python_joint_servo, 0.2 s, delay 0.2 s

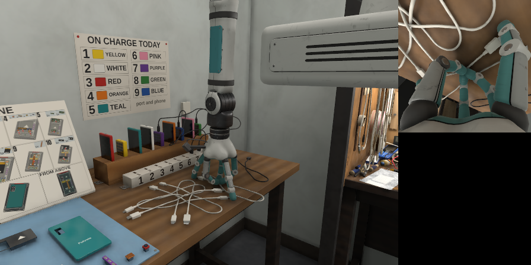R joints 8 59 118 -1 1 94, 442 -53 9, 2 0 -100, -20 -98 0, 0, tips 0 -7 135, 90 -29 145, 5 4 136, -6 5 135, -100 -32 140. Torso joints 851. Base. Camera -32 560 354, 65 -72 -23, -74 -67 -1
arm.servo_j([0.140, 1.037, 2.063, -0.012, 0.019, 1.647])
arm.gripper.move(0.000)
arm.move_thumb(0.000, -0.007, 0.135)
arm.move_index(0.090, -0.029, 0.145)
arm.move_middle(0.005, 0.004, 0.136)
arm.move_ring(-0.006, 0.005, 0.135)
arm.move_little(-0.100, -0.032, 0.140)
torso.move(0.851)
base.move(0.000, 0.000, 0.000)

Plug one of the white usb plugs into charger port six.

arm.servo_j([0.140, 1.038, 2.062, -0.019, 0.022, 1.655])
arm.gripper.move(0.021)
arm.move_thumb(0.000, -0.020, 0.133)
arm.move_index(0.109, -0.035, 0.132)
arm.move_middle(0.011, 0.016, 0.133)
arm.move_ring(-0.011, 0.016, 0.133)
arm.move_little(-0.108, -0.034, 0.134)
